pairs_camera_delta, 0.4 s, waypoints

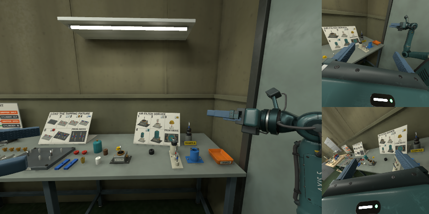R 220 32 401, -57 -4 82, 80 19 57, 110. L -251 70 198, 75 -3 66, 65 23 -72, 110. Base. Head 6 9. Camera 485, 0 -99 -16

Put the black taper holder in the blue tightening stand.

R: position x=+0 y=+0 z=+1 | L: position x=+0 y=+0 z=+0 | base forward=+67 left=+69 turn_left=-0.4
